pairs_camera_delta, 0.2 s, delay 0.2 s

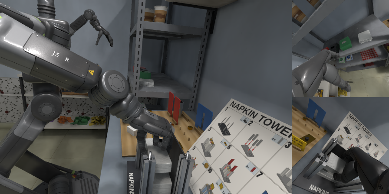R 31 151 435, 7 94 32, 99 -11 10, 32, tips 15 13 124, 15 76 125, 6 45 62, -10 43 56, -22 42 51. L -324 -411 1210, -9 95 30, -88 6 -46, 96, tips 15 12 123, 21 -106 124, 4 -106 125, -13 -107 122, -28 -104 102. Base. Camera 399, 9 -95 -30

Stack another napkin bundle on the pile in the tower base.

R: position x=-3 y=+29 z=+8 rotation rx=-0.2 ry=+0.1 rz=+0.0 grip=-15 thumb thumb_x=+2 thumb_y=+10 thumb_z=-1 index index_x=+0 index_y=-8 index_z=-1 middle middle_x=+0 middle_y=+0 middle_z=+0 ring ring_x=+0 ring_y=+0 ring_z=+0 little little_x=+1 little_y=-1 little_z=+0 | base forward=+0 left=+0 turn_left=+0.0
